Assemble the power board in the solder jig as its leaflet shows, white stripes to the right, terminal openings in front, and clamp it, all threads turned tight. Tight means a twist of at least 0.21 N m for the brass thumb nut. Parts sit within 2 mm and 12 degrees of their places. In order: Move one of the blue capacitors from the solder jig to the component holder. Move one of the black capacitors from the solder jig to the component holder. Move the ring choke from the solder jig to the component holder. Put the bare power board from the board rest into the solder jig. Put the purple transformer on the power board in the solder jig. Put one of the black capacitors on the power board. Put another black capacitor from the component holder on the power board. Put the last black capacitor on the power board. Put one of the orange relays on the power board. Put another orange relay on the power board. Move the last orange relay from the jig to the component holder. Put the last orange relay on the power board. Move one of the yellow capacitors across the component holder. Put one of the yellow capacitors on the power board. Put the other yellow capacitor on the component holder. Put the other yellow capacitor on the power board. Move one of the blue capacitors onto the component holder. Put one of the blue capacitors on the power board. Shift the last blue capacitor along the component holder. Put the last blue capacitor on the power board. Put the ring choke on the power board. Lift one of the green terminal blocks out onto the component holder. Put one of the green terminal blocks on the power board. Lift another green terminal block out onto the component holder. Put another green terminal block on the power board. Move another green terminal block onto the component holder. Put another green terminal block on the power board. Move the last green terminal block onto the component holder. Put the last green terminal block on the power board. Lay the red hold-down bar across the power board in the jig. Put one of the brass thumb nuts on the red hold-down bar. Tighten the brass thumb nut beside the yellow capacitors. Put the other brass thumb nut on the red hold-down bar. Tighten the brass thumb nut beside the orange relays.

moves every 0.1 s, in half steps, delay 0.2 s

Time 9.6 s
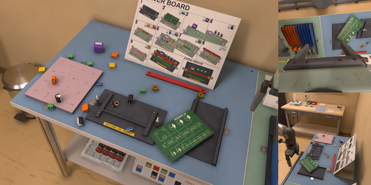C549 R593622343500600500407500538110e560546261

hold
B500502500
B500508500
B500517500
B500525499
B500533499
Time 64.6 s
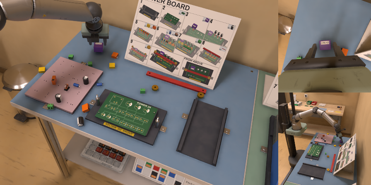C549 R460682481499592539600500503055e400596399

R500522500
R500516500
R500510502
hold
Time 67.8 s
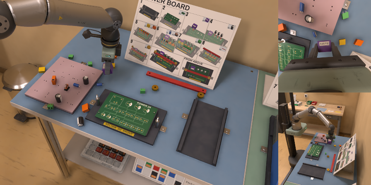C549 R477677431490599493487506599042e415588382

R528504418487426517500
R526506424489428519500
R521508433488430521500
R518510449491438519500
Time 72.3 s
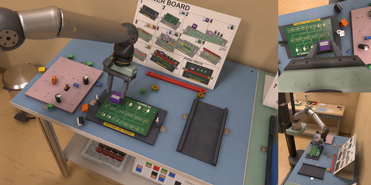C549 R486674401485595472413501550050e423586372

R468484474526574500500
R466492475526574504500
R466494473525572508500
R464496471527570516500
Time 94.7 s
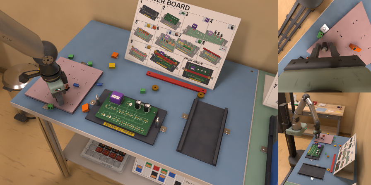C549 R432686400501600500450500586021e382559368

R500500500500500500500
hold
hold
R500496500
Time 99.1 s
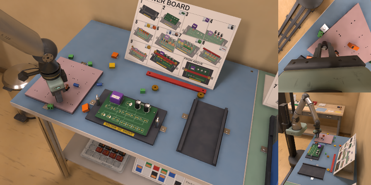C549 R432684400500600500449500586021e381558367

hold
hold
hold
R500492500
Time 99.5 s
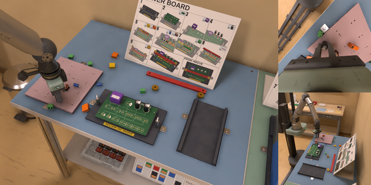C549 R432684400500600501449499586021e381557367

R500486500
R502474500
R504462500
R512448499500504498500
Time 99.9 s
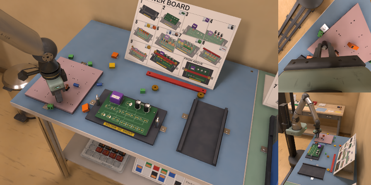C549 R432683400500600500449500586021e381557366

R524440500502506498500
R548444498500506498500
R554468498498508500500
R534486498
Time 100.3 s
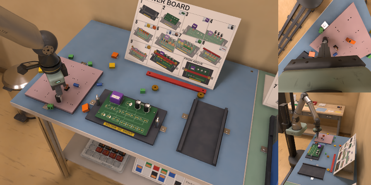C549 R436673400501600501452499588000e380555362

hold
hold
R492498499500500500535
R482494499500498500500
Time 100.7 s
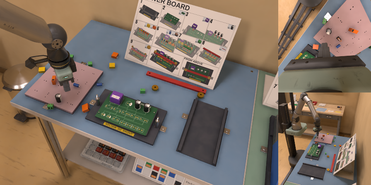C549 R442670400501600500455500589000e381555362

R468496500500494500500
R460502501500494500500
R464518499500494500500
R474534500
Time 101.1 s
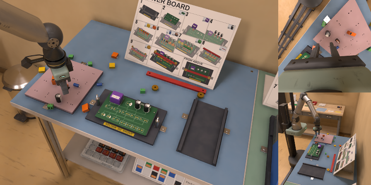C549 R438670400501600500453500588035e379554360

R486536501500498502500
R494528500500498502500
R500518500
R500510502
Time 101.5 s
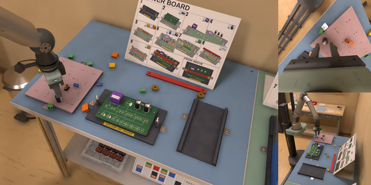C549 R432676400500600500450500587035e379555362

hold
hold
hold
hold
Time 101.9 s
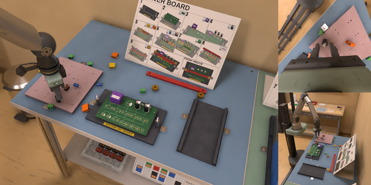C549 R432678400500600500450500586035e379555363

hold
R500506500
R500512500
R500522500
R500528500500498498500
R500526500
R500522500500500500500
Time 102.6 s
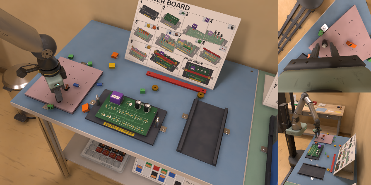C549 R432681400500600500450500586035e380556365

R500516500
R500508500
R500502500
hold
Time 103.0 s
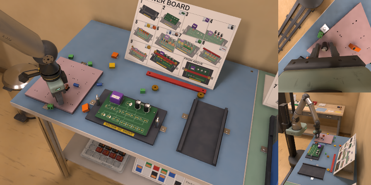C549 R432686400500600500449500586035e382558368

R500500500500500500465
hold
hold
hold
hold
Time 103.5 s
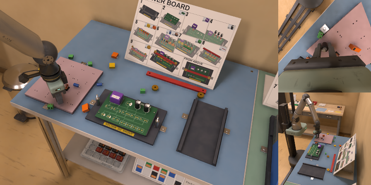C549 R432686400500600500449500586021e383558368

hold
R502496500
R502492500
hold
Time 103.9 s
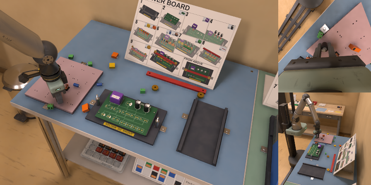C549 R432686400500600500449500586021e382558368

R502492500
hold
hold
hold
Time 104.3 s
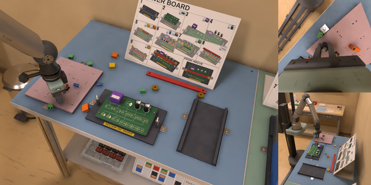C549 R432686400501600500449501586021e382558368

hold
hold
hold
hold
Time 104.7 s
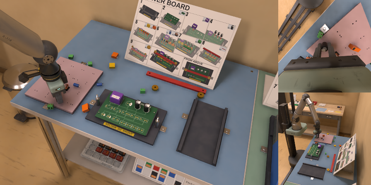C549 R432686400501600500449501586021e382558368

R502492500
hold
R502492500
hold
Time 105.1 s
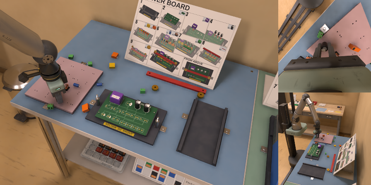C549 R432686400501600500449501586021e382558368

hold
hold
hold
hold
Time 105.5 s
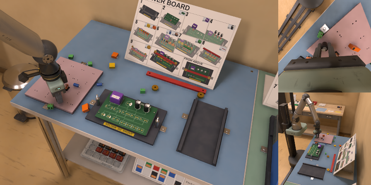C549 R432685400500600500449500586021e382558368

hold
hold
hold
hold
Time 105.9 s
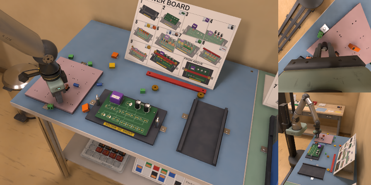C549 R432685400500600500449500586021e382558367

R502492500
hold
hold
R502492500
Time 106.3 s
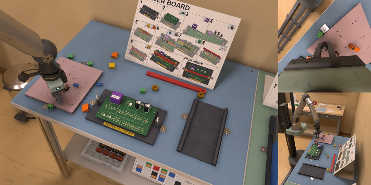C549 R432685400500600500449500586021e382558367

hold
hold
hold
hold
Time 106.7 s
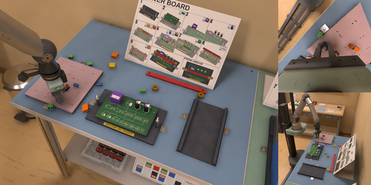C549 R432685400501600499449501586021e382558367

hold
hold
hold
R500492500
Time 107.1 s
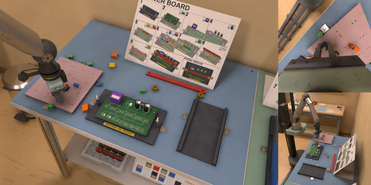C549 R432685400501600499449501586021e381558368

hold
hold
R502492500
hold
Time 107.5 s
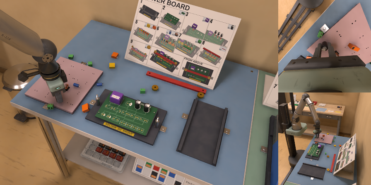C549 R432685400501600500449501586021e382558367

hold
hold
hold
hold
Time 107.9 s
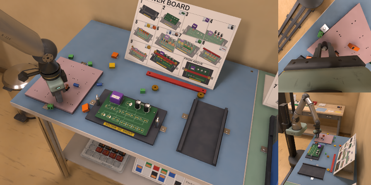C549 R432685400500600500449500586021e382558367

hold
hold
hold
hold
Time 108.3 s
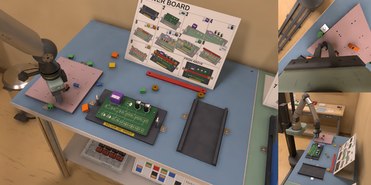C549 R432684400500600500449500586021e382558367

hold
hold
hold
hold
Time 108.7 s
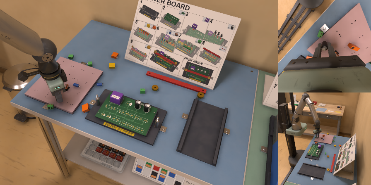C549 R432684400500600500449500586021e382558367

hold
hold
hold
hold
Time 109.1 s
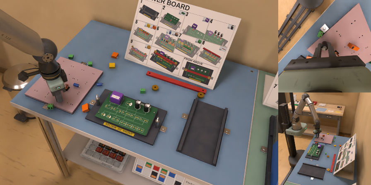C549 R432684400501600500449501586021e382558367

hold
hold
hold
R500498498
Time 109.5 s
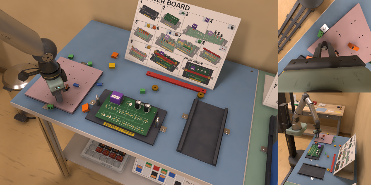C549 R432684400501600500449500586021e382558367

hold
hold
hold
hold
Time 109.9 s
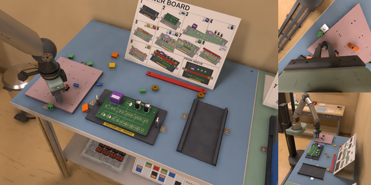C549 R432684400501600500449500586021e381557367

hold
hold
hold
R500496498
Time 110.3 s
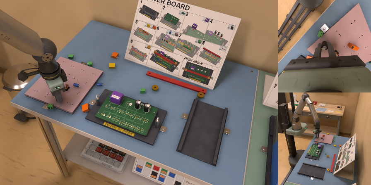C549 R432684400500600500449500586021e382557367

hold
R500496500
hold
hold
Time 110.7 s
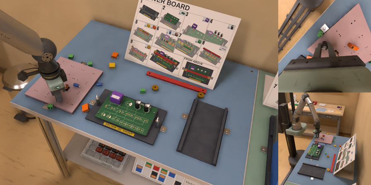C549 R432684400500600500449500586021e382557366

hold
hold
hold
hold
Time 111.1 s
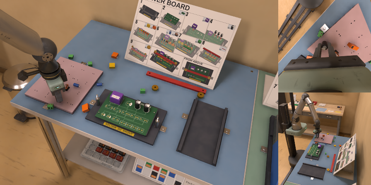C549 R432683400500600500449500586021e381557366

R500498498
hold
R500498498
hold
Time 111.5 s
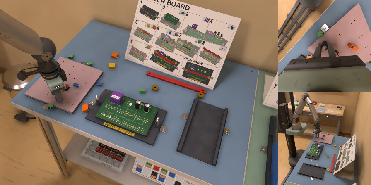C549 R432683400501600500449500586021e381557366

hold
hold
hold
hold
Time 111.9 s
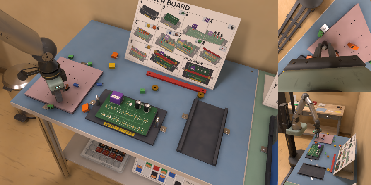C549 R432683400501600500449501586021e381557366

hold
hold
hold
hold
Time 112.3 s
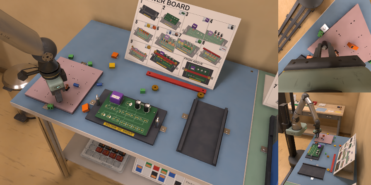C549 R432683400500600500449500586021e381557366

R500498500
R500496500
hold
hold
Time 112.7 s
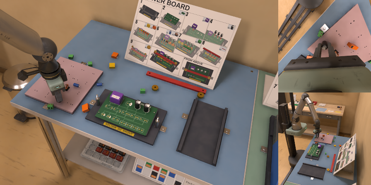C549 R432683400501600500449501586021e381557366

R500496500
hold
hold
hold
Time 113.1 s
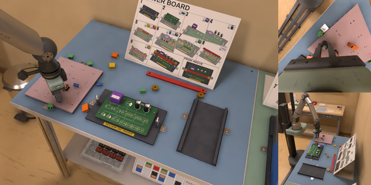C549 R432683400500600500449500586021e381557366

hold
hold
hold
hold
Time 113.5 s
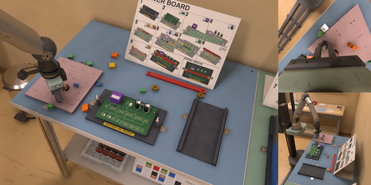C549 R432683400500600500449500586021e381557366

hold
hold
hold
hold
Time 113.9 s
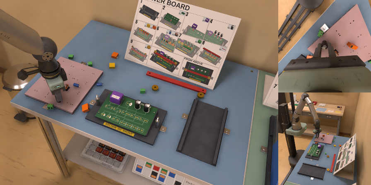C549 R432682400500600501449499586021e381557366

hold
hold
hold
hold
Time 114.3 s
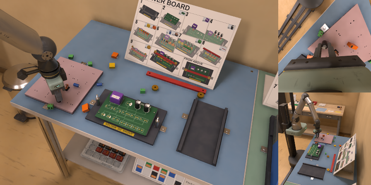C549 R432682400501600500449500586021e381557366

hold
R500498498
R500496498
hold
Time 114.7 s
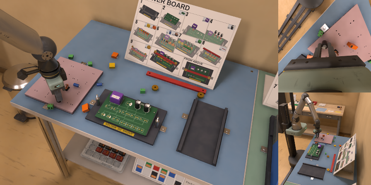C549 R432682400500600500449500586021e381557366

R500496500
hold
hold
hold
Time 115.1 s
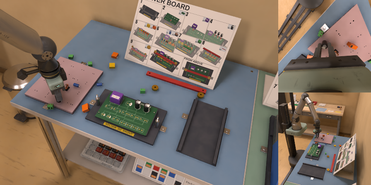C549 R432682400500600500449500586021e381557365

hold
hold
hold
hold
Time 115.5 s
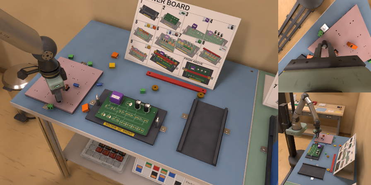C549 R432682400500600500449500586021e381557365

hold
hold
hold
hold
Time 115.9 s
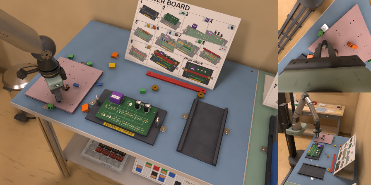C549 R432682400501600500449501586021e380557366

hold
hold
hold
hold
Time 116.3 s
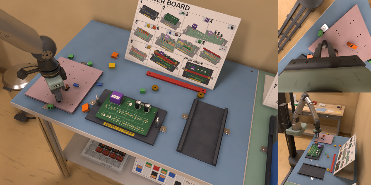C549 R432682400500600500449500586021e380557365

hold
R500500498
hold
hold
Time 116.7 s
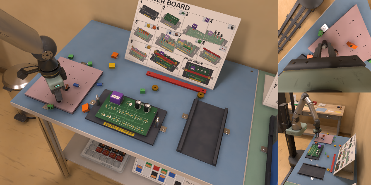C549 R432682400500600500449500586021e381557365

R500500500498500500512
R500500500498500498500
hold
hold
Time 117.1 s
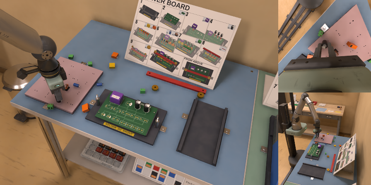C549 R432681400500600500449500586021e381557365

hold
R500500500
R500500500500502500500
R500502500500510500500
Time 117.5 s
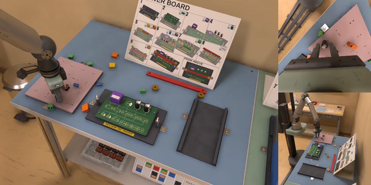C549 R432681400501600500449500586033e380557365

R500502500500520500500
R500504500500538500500
R500504500500554500500
R500506500500564500500
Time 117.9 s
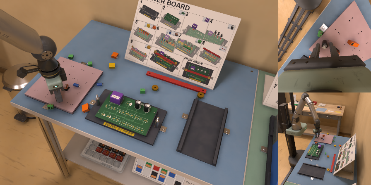C549 R432682400501600500464500593033e380557367

R498506500500570502500
R498506500500568502500
R500506500500560500500
R500504500500544500500
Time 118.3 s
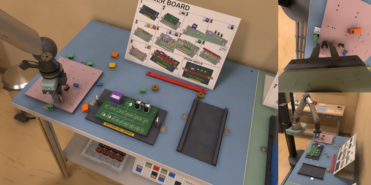C549 R432683400500600499509501600033e378558369

R500502500500528500467
hold
hold
R500500500502500500500
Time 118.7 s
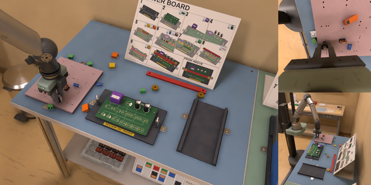C549 R432684400500600499537501593021e376560372

hold
hold
R500500500500500500500
hold
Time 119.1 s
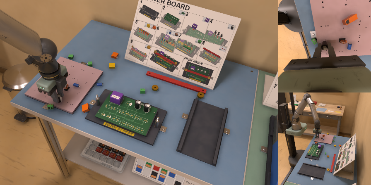C549 R432684400500600500538500593021e376559372

hold
R500500500496500502500
R502500502494500504500
R502500502492500503500
